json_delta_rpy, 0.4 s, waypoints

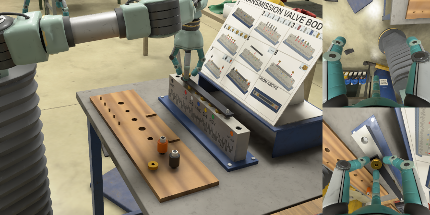R 583 -372 138, 0 0 -100, 4 -100 0, 37, tips 0 -26 146, 23 13 146, -23 13 147. L 439 110 281, 0 0 -100, 0 -100 0, 142, tips 0 82 147, 71 -41 147, -71 -41 147. Base. Camera -411 -1007 644, 71 52 -48, 61 -79 4

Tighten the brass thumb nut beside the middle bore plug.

{"right": {"position": {"x": 0.8, "y": -0.1, "z": 0.2}, "rotation": {"roll": 0.1, "pitch": 0.0, "yaw": 59.0}, "grip": 0.19, "thumb": {"thumb_x": 0.0, "thumb_y": 4.0, "thumb_z": 0.0}, "index": {"index_x": -4.0, "index_y": -2.0, "index_z": 0.0}, "middle": {"middle_x": 4.0, "middle_y": -2.0, "middle_z": 0.0}}, "left": {"position": {"x": -0.1, "y": -0.1, "z": 0.1}, "rotation": {"roll": 0.0, "pitch": 0.1, "yaw": 0.0}}}
